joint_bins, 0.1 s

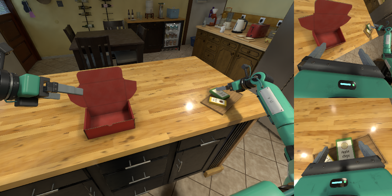R joints 23 59 5 69 -102 62 -35, 658 -714 88, 76 13 -64, 18 -98 0, 101. L joints 61 40 -29 127 -102 87 45, 521 119 316, 44 -63 -64, -54 -76 37, 110. Torso joints 682. Base. Head -17 39. Camera 134 -28 564, 74 -23 -63, -30 -96 0

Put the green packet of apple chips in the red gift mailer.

140 124 117 117 122 130 125 227 128 128 128 129 128 128 128 255 128 128 128 128 128 128
